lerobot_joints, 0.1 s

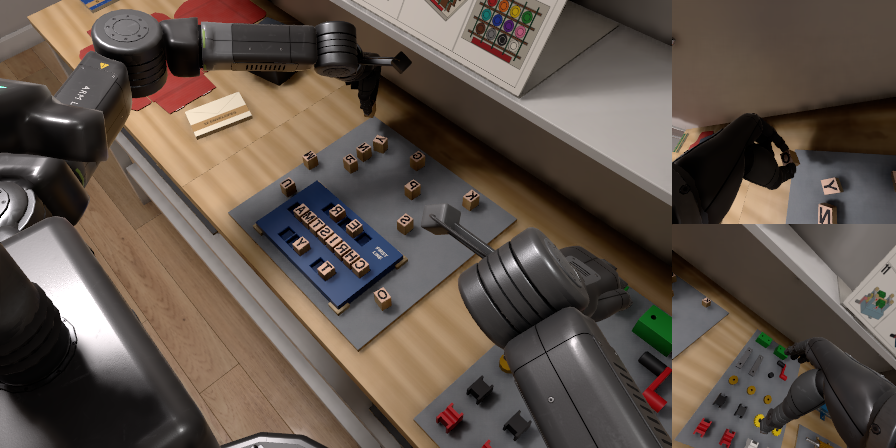R joints 132 59 -111 128 -103 74 -109, 434 -211 1032, 0 0 -100, 100 0 0, 96, tips 15 -12 123, 21 106 124, 4 106 125, -13 107 122, -28 104 102. L joints 95 42 -105 73 58 -63 77, 650 343 855, 0 0 -100, -84 -55 0, 8, tips 15 -29 124, 15 -62 125, 7 -44 68, -10 -40 60, -21 -40 54. Torso joints 249. Base. Camera 115 -338 1612, 32 52 -79, 77 -63 -11
{"right_j1.pos": 131.6, "right_j2.pos": 58.6, "right_j3.pos": -111.1, "right_j4.pos": 128.1, "right_j5.pos": -103.2, "right_j6.pos": 73.7, "right_j7.pos": -108.6, "right_grip.pos": 100, "right_thumb_x.pos": 15.0, "right_thumb_y.pos": -12.0, "right_thumb_z.pos": 123.1, "right_index_x.pos": 21.1, "right_index_y.pos": 105.6, "right_index_z.pos": 124.2, "right_middle_x.pos": 4.0, "right_middle_y.pos": 106.3, "right_middle_z.pos": 125.3, "right_ring_x.pos": -12.5, "right_ring_y.pos": 106.7, "right_ring_z.pos": 121.6, "right_little_x.pos": -28.1, "right_little_y.pos": 104.4, "right_little_z.pos": 102.2, "left_j1.pos": 94.9, "left_j2.pos": 42.2, "left_j3.pos": -105.0, "left_j4.pos": 72.8, "left_j5.pos": 57.6, "left_j6.pos": -62.8, "left_j7.pos": 76.8, "left_grip.pos": 9, "left_thumb_x.pos": 15.0, "left_thumb_y.pos": -29.3, "left_thumb_z.pos": 124.3, "left_index_x.pos": 15.4, "left_index_y.pos": -61.9, "left_index_z.pos": 125.0, "left_middle_x.pos": 6.7, "left_middle_y.pos": -43.6, "left_middle_z.pos": 67.8, "left_ring_x.pos": -9.8, "left_ring_y.pos": -39.9, "left_ring_z.pos": 59.7, "left_little_x.pos": -21.2, "left_little_y.pos": -39.7, "left_little_z.pos": 54.3, "t1.pos": 249.3, "forward.pos": 0.0, "left.pos": 0.0, "turn_left.pos": 0.0}

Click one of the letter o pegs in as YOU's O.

{"right_j1.pos": 131.5, "right_j2.pos": 58.6, "right_j3.pos": -111.1, "right_j4.pos": 128.2, "right_j5.pos": -103.4, "right_j6.pos": 73.6, "right_j7.pos": -108.5, "right_grip.pos": 100, "right_thumb_x.pos": 14.9, "right_thumb_y.pos": -12.0, "right_thumb_z.pos": 123.1, "right_index_x.pos": 21.1, "right_index_y.pos": 105.6, "right_index_z.pos": 124.3, "right_middle_x.pos": 3.9, "right_middle_y.pos": 106.3, "right_middle_z.pos": 125.3, "right_ring_x.pos": -12.6, "right_ring_y.pos": 106.7, "right_ring_z.pos": 121.6, "right_little_x.pos": -28.2, "right_little_y.pos": 104.3, "right_little_z.pos": 102.2, "left_j1.pos": 97.0, "left_j2.pos": 48.9, "left_j3.pos": -106.2, "left_j4.pos": 81.7, "left_j5.pos": 60.3, "left_j6.pos": -54.7, "left_j7.pos": 63.2, "left_grip.pos": 0, "left_thumb_x.pos": 15.4, "left_thumb_y.pos": -37.7, "left_thumb_z.pos": 122.3, "left_index_x.pos": 16.4, "left_index_y.pos": -54.5, "left_index_z.pos": 123.0, "left_middle_x.pos": 6.6, "left_middle_y.pos": -43.6, "left_middle_z.pos": 65.6, "left_ring_x.pos": -9.8, "left_ring_y.pos": -41.0, "left_ring_z.pos": 57.6, "left_little_x.pos": -21.2, "left_little_y.pos": -40.8, "left_little_z.pos": 52.5, "t1.pos": 250.1, "forward.pos": 0.0, "left.pos": 0.0, "turn_left.pos": 0.0}
